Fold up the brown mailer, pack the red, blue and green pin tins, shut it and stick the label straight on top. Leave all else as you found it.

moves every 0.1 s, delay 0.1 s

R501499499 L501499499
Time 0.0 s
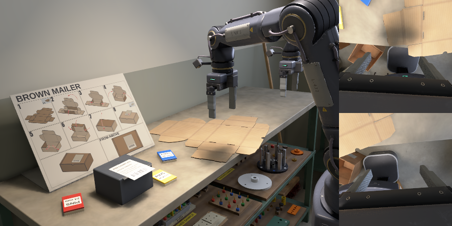C517 R619578551500600500565500576110e689505518 L543576489500600500565500576110e577506419

B505499501
B518496505
B533492509
B543489511
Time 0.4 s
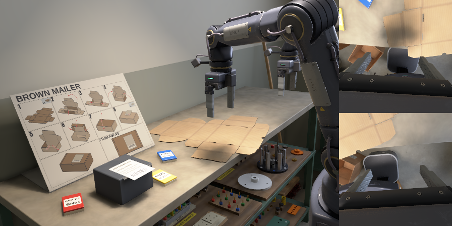C517 R612578557500600500564500577110e684505524 L538575494500600500564500577110e573506423

B543489511
B535492509
B518496505
R502498496
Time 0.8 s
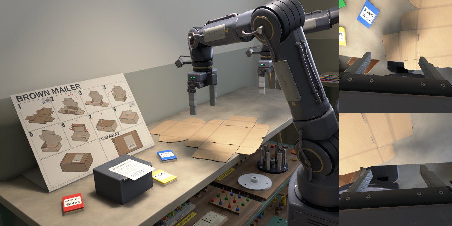C517 R602578567501600499562500578110e673505537 L529576502500600499562500578110e565506433

hold
hold
hold
hold
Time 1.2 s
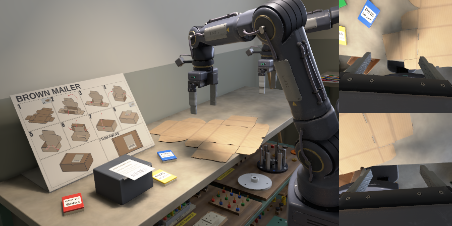C517 R602578566500600500562500578110e673505536 L529576501500600500562500578110e566506433

hold
hold
R495520498499495501460 L515512498501497500460
R489541497498490502460 L530524497501495499460
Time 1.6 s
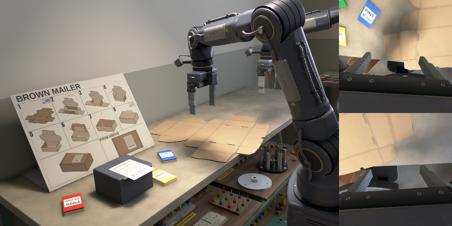C517 R601581566500600499560501580110e672505537 L531577501500600500561500579110e566506432

R486551496497488502460 L537529496502494499460
R487549497497489502500 L537528496502494499500
R489550498498491502460 L538529495502493499500
R491547500499494502461 L537529496502493499460
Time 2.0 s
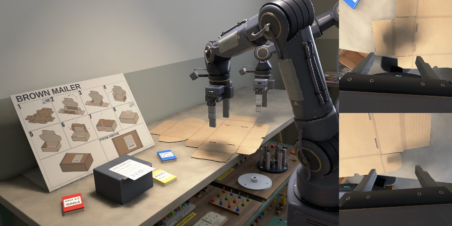C517 R596602565498600495547505588074e662506544 L547590500501600503553497585080e569505429

R495530500 L537530496502493499470
R499511500 L535531496502494499500
L525534497501496499500
L514537499501498499500
